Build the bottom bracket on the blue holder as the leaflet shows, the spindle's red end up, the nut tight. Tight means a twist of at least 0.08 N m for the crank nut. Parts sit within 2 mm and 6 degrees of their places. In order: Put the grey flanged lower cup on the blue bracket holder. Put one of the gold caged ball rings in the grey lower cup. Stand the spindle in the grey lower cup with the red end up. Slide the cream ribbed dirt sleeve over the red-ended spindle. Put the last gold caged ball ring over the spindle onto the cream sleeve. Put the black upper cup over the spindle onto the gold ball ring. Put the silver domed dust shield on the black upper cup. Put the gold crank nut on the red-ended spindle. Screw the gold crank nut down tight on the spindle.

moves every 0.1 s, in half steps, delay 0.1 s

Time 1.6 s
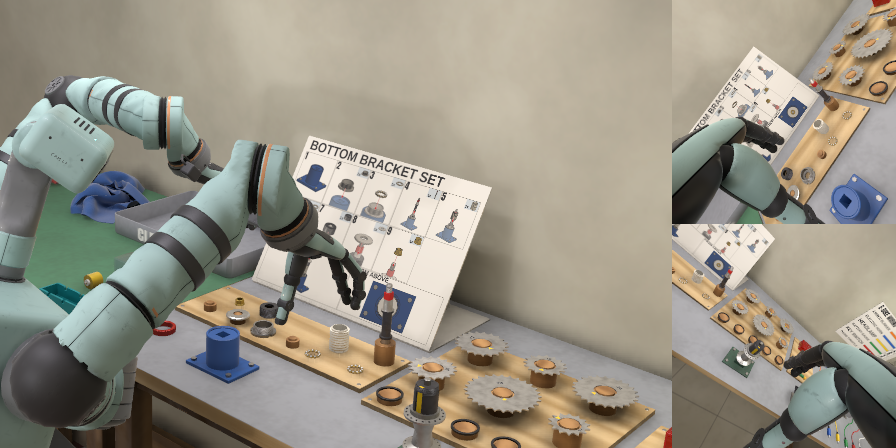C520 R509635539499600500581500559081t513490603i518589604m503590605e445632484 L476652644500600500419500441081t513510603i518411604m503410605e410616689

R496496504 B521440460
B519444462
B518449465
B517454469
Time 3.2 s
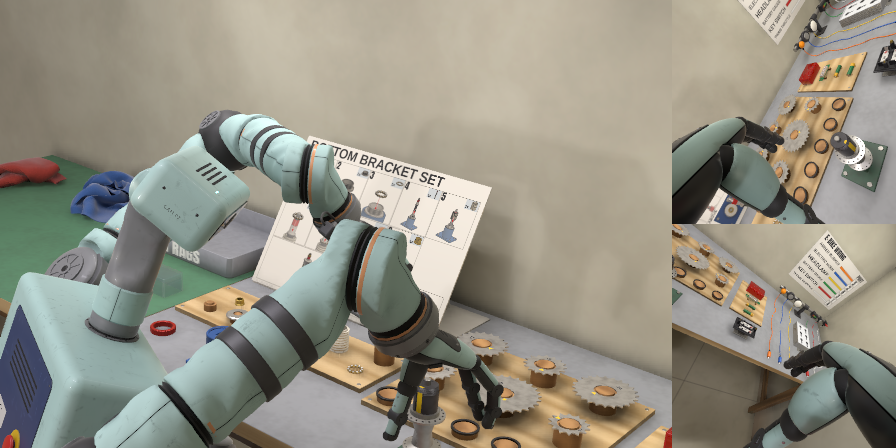C520 R535636485499600500591500541081t513490603i518589604m503590605e461631444 L523652595500600500409500459081t513510603i518411604m503410605e467616652

R494488503
R494484503e498484498 L496498502e502496502
R496484500e494476497 Le502492500
R494480499e496474496 Le502492502
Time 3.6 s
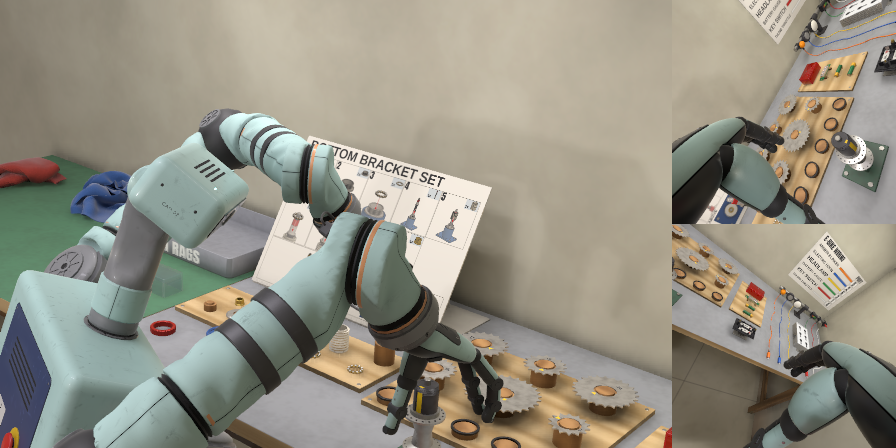C520 R534633485500600500591500541081t513490603i518589604m503590605e460630444 L523652595500600500409500459081t513510603i518411604m503410605e467616652

R494480501e498474498 Le504494502
R498476502e498468496 Le502492502
R498472502500500498500e498464496 Le502490502
R496470500e495462495 L498500502e502488500
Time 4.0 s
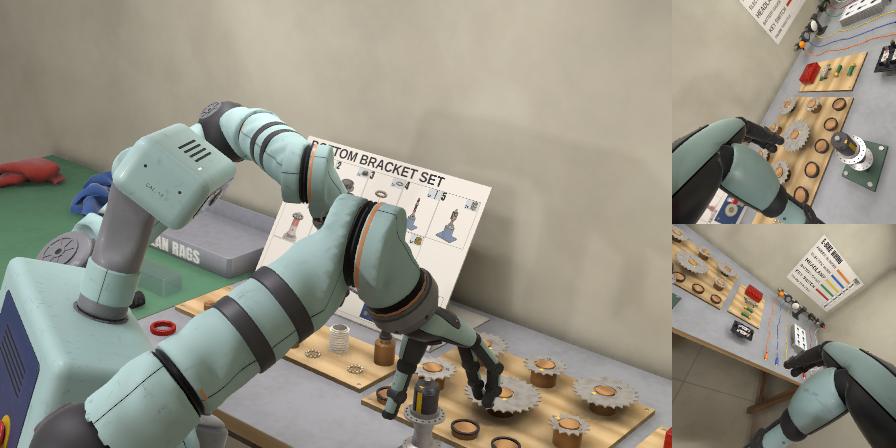C520 R534629485500600500591500541081t513490603i518589604m503590605e459623444 L523652595500600500409500459081t513510603i518411604m503410605e467613652

R494468501e497460494 Le500486500
R496464500e499456494 Le500484500
R498462500e501454494 Le500486500
R498460502e499452494 Le500484500
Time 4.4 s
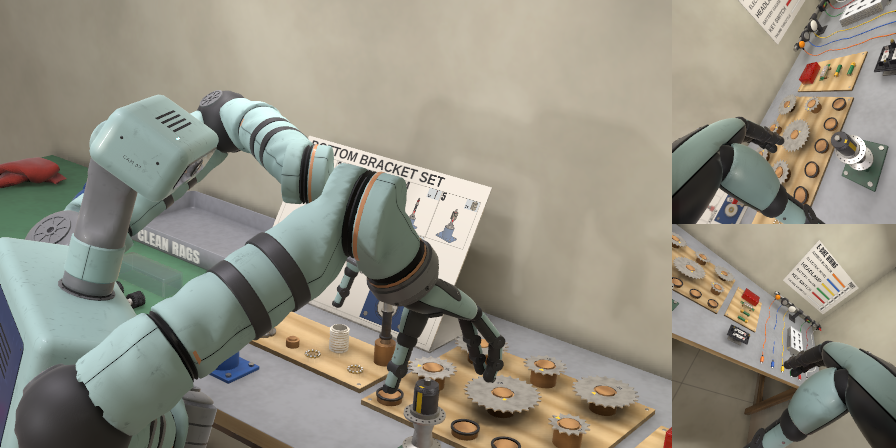C520 R534622485500600500591500541081t513490603i518589604m503590605e457614443 L523652595500600500409500459081t513510603i518411604m503410605e466609652

R496460502e499452494 Le500484500
R496458502e501452494 Le500484498
R496456500e503452494 Le500484498
R498456500e503452494 Le500484498
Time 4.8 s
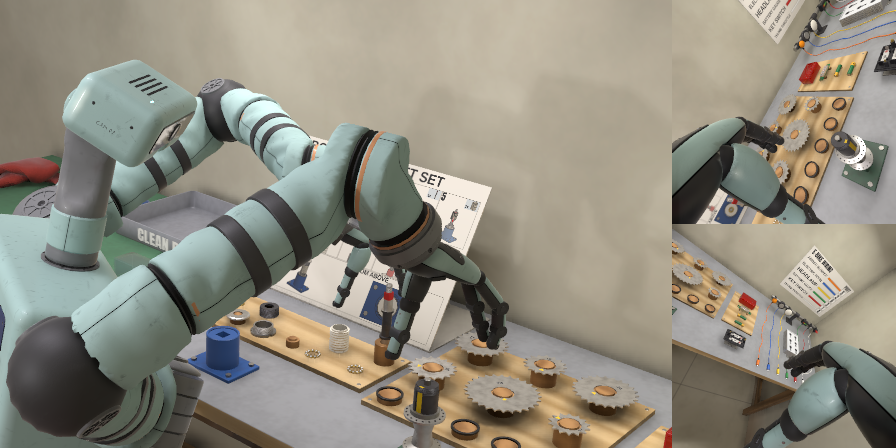C520 R534612485500600500591500541081t513490603i518589604m503590605e456601441 L523652595500600500409500459081t513510603i518411604m503410605e466604652

R498454502e504450496 Le500484498
R498454502e504452496 Le500486498
R498454502e504454496 Le500486496
R496454502e504456496 Le500486496
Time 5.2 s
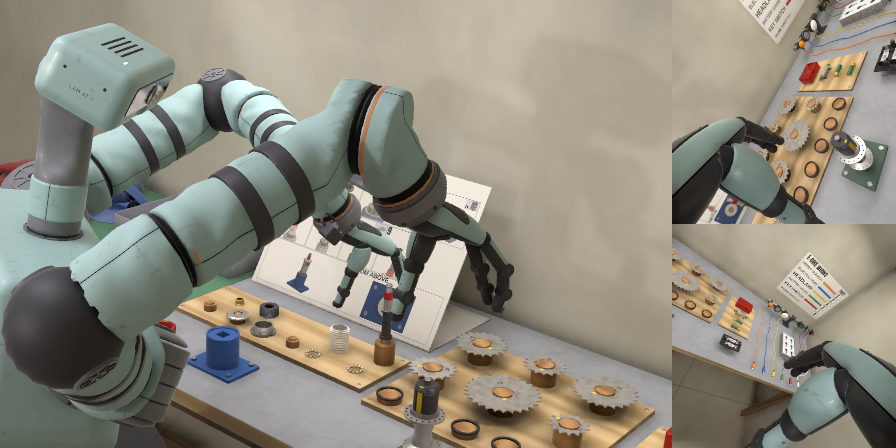C520 R534603485500600500591500541081t513490603i518589604m503590605e456593440 L523652595500600500409500459081t513510603i518411604m503410605e466601651

R496456500e504458496 L496498500e500486496
R498460500e504458496 Le498486496
R498460502e504458496 Le498486496
R496458502e505460495 Le500488496
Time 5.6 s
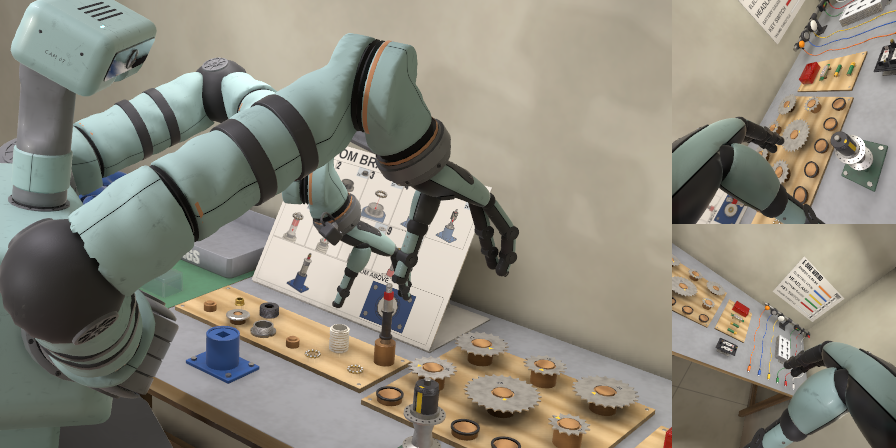C520 R534594485500600500591500541081t513490603i518589604m503590605e457583440 L523652595500600500409500459081t513510603i518411604m503410605e465597650

R496460502e504460496 Le500488496
R498460502e504460496 Le498486496
R498460500e504460496 Le498486496
R496460500500500500500e504460496 L496496500e500488496
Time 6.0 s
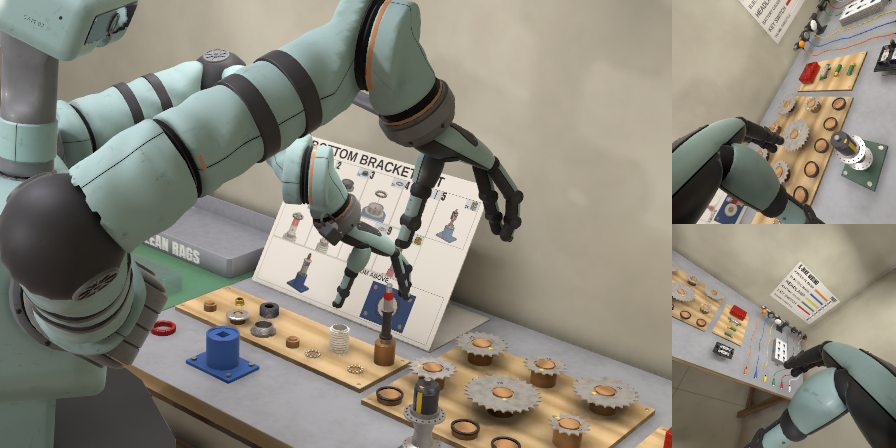C520 R534586485500600500591500541081t513490603i518589604m503590605e457574439 L523652595500600500409500459081t513510603i518411604m503410605e464594649

R496460502e504460496 Le500488496
R498462502e504460498 Le499486494
R498464502e502460498 Le499486494
R496464502e502462496 Le499488494
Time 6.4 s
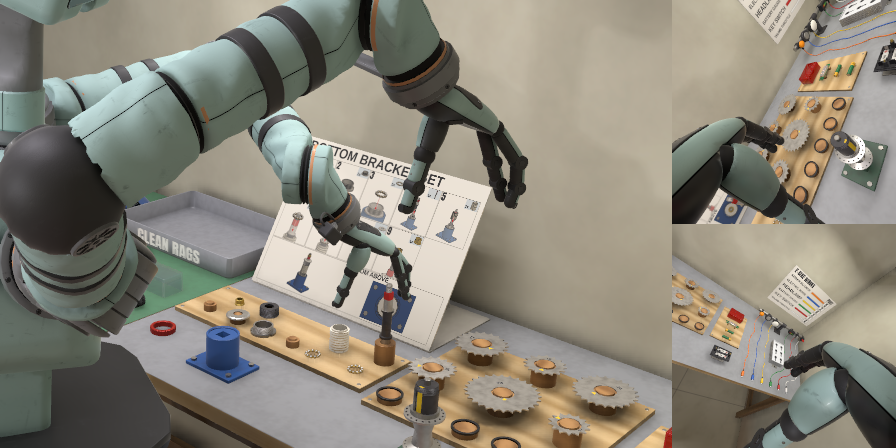C520 R534577485500600500591500541081t513490603i518589604m503590605e457562438 L523652595500600500409500459081t513510603i518411604m503410605e464590648

R496468500e502464496 L498496500e499488494
R498472500e502470498 Le500490496
R498474502e502476500 Le500494498
R496476502e502478502 Le500494498
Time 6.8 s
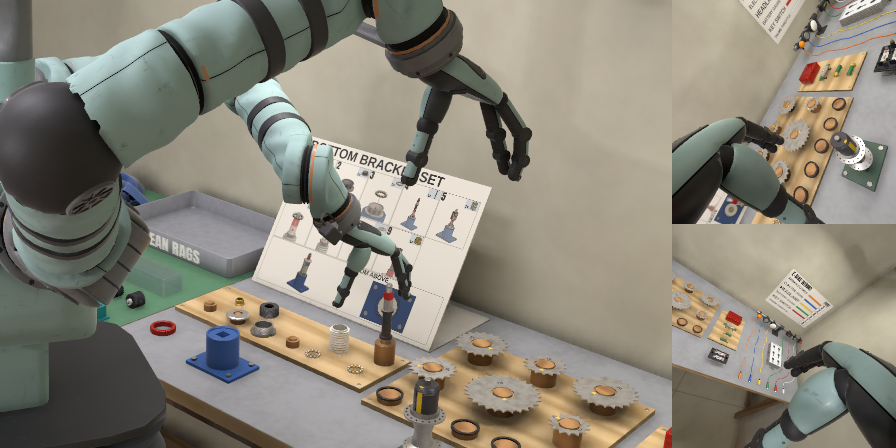C520 R534571485500600500591500541081t513490603i518589604m503590605e457555437 L523652595499600500409500459081t513510603i518411604m503410605e464587647

R496478502500500500500e500482500 Le500494498
R496482500e502484500 L496494502e500494498
R496484500e500488500 Le500496498
R496488500e500490502
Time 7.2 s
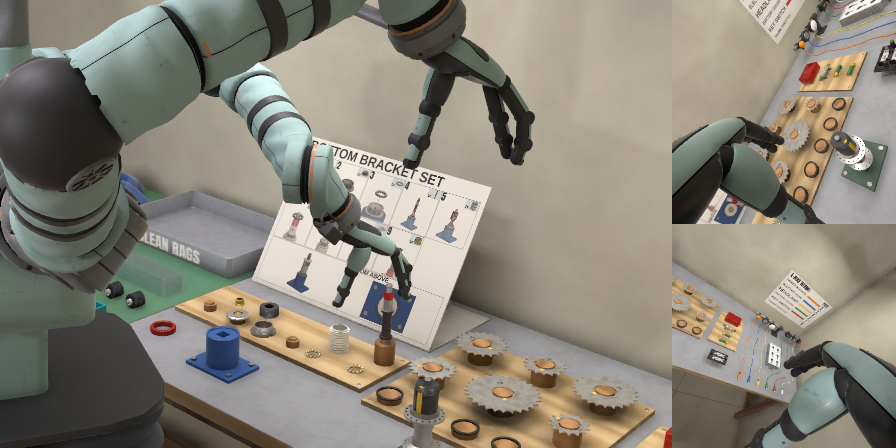C520 R535568485500600500591500541081t513490603i518589604m503590605e457551437 L523652595500600500409500459081t513510603i518411604m503410605e463586647

R496492502e500494502
hold
hold
hold
E512505
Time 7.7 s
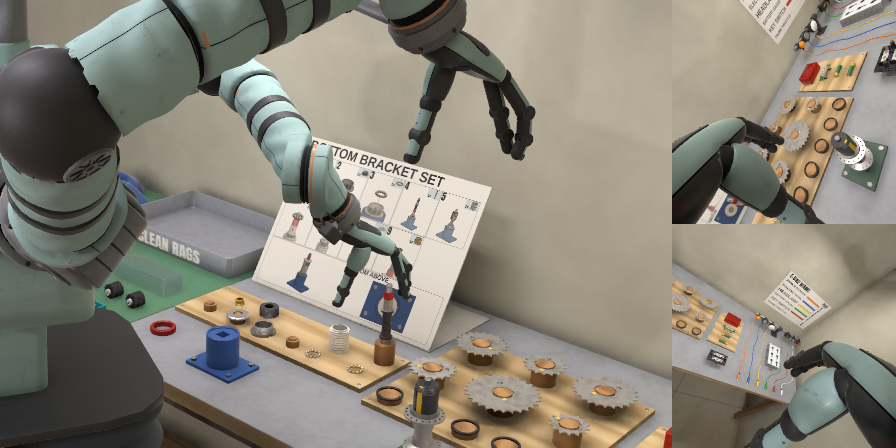C520 R535567485500600500591500541081t513490603i518589604m503590605e457551437 L523652595500600500409500459081t513510603i518411604m503410605e463586647

E536515
E568529
E599542
E625552
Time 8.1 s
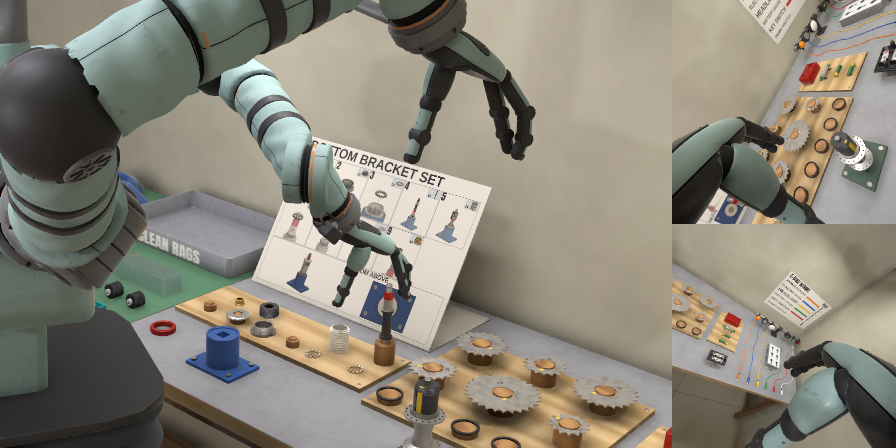C520 R535567485500600500591500541081t513490603i518589604m503590605e457551437 L523652595500600500409500459081t513510603i518411604m503410605e463586647

E640558
E644560
E636557
E617549
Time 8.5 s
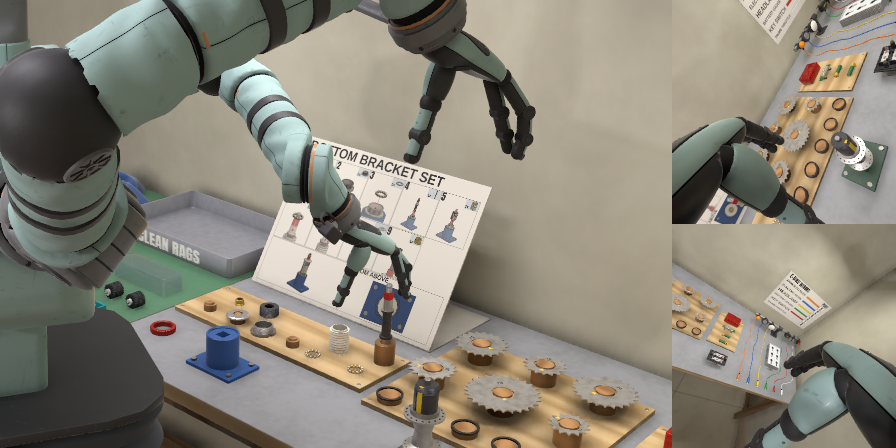C520 R535567485500600500591500541081t513490603i518589604m503590605e457551437 L523652595500600500409500459081t513510603i518411604m503410605e463586647

E588537
E554523
hold
hold
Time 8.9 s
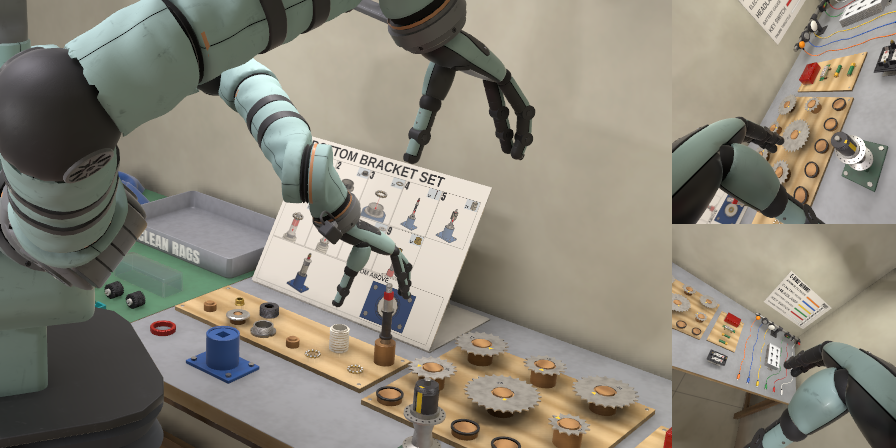C520 R535567485500600500591500541081t513490603i518589604m503590605e457551437 L523652595500600500409500459081t513510603i518411604m503410605e463586647

hold
hold
hold
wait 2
Le496540509
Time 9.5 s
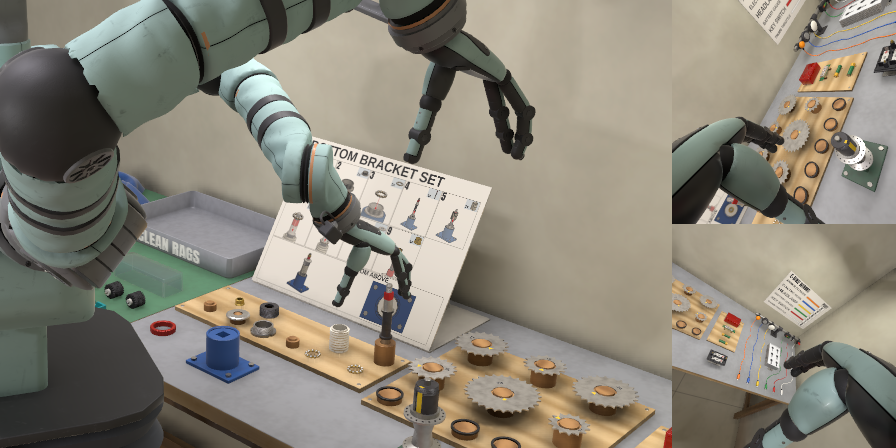C520 R535567485500600500591500541081t513490603i518589604m503590605e457551437 L523652595500600500409500459081t513510603i518411604m503410605e463586647

L497498499e490584515
Le488602507
Le485606497
L496498502e482610487
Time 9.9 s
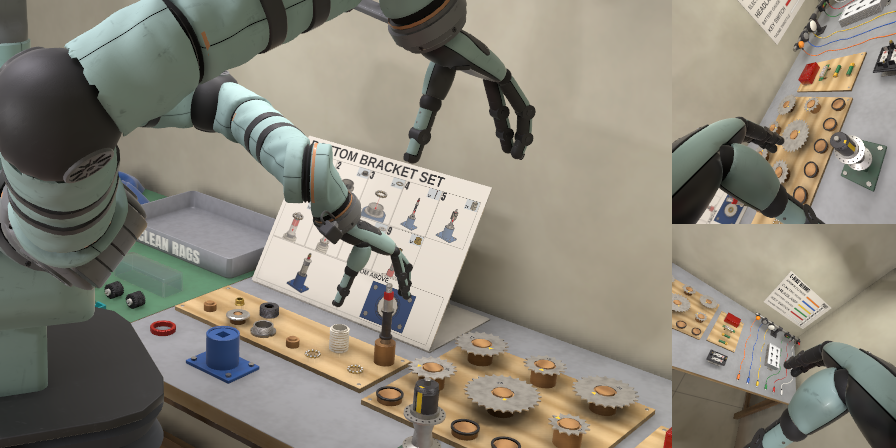C520 R535567486500600500591500541081t513490603i518589604m503590605e457551437 L523652595499600500409499459081t513510603i518411604m503410605e461606649

Le479610475
Le478608460
Le480588459
L496498502
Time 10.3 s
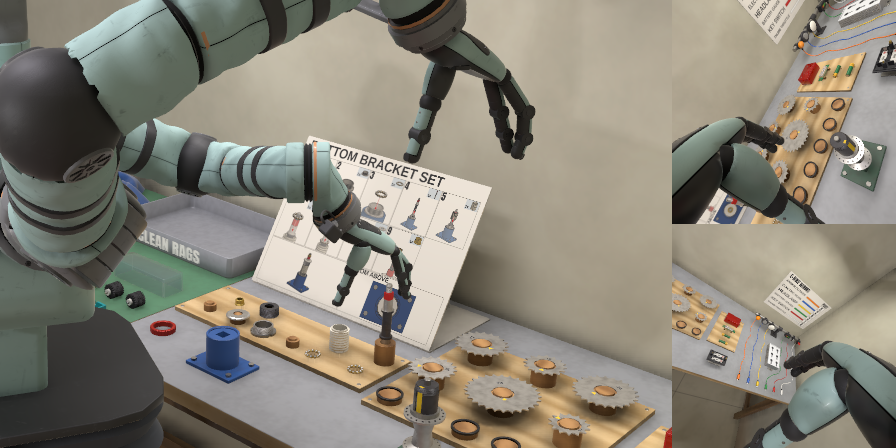C520 R535567485500600500591500541081t513490603i518589604m503590605e457551437 L523651595499600500409499459081t513510603i518411604m503410605e456628642

hold
R496496502
hold
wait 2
Li501500500
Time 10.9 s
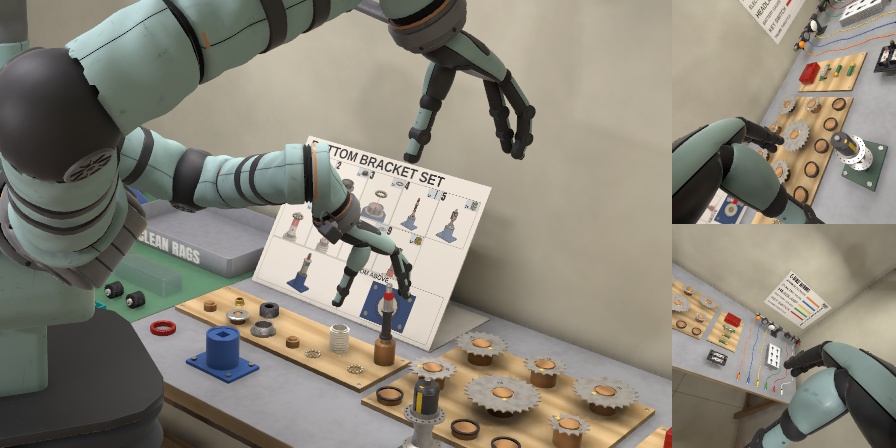C520 R535567485500600500591500541081t513490603i518589604m503590605e457551437 L523652595500600500409500459081t513510603i518411604m503410605e456629641

Lm501500500
Li502500500m502500500
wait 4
L490504519t500499500i500503501m500501500
L480510538t500494501i500509501m500507500
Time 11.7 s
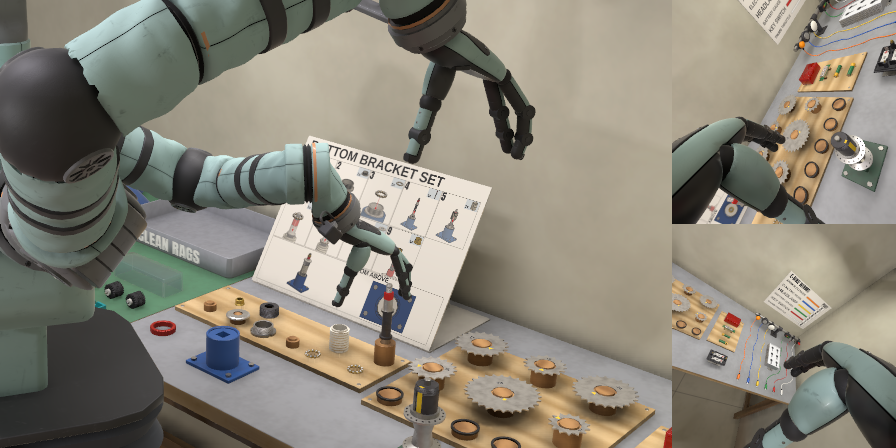C520 R535567485500600500591500541081t513490603i518589604m503590605e457551437 L522652596500600500409500459081t513510603i520412605m505411605e455629643

L469514556500502500500t500489501i500514501m500512500
L463518570t500485501i500512500m500512500
L459524584500502500500t500487500i500510500m500512500
L456528590t500496500i500504500m500505500
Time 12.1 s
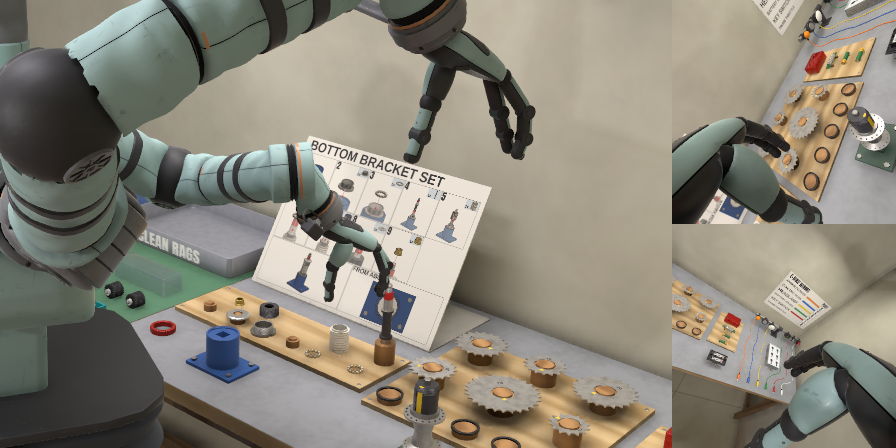C520 R535567485500600500591500541081t513490603i518589604m503590605e457551437 L516656609500600500408500460060t513497605i520426606m505423605e447632651

L454528594500502500500t500496500i500503500m500505500
L452528595t500495500m500502500
L454528594500502500500t501483498i500506499m500507499
L454528596t500498500i500501500m500502500
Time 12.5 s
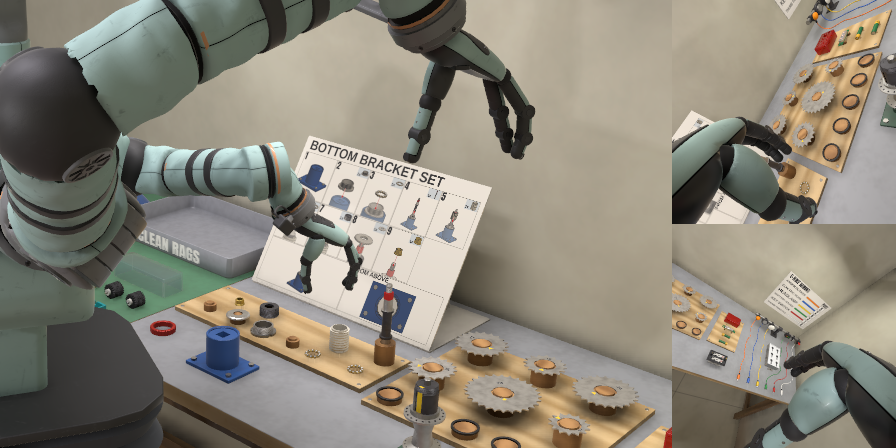C520 R535567485500600500591500541081t513490603i518589604m503590605e457551437 L506664633500600500408500462044t513488604i520431605m505430605e424632667

L454532594500502500500t500503500
L454534594
L454540591500502500500
L457546588
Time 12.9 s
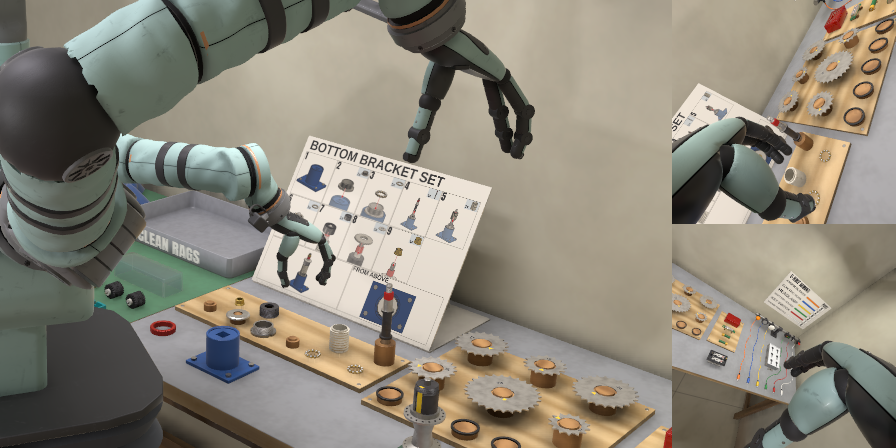C520 R534567486500600500591500541081t513490603i518589604m503590605e457551437 L496672654500600500407500463046t513490604i520431606m505431605e405629674

L459550587500502500500
L459554584
L461558578
L463560573502502499500t500501500
